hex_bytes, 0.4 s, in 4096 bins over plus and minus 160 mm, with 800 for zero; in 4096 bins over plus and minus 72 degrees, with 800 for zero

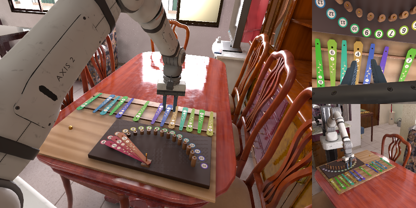R 71 417 674, 0 100 0, -100 0 7, 30. Base. Camera 513, 2 51 86, 100 -3 0

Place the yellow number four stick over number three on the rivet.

60A6E38EB8048008F1BAF800800800
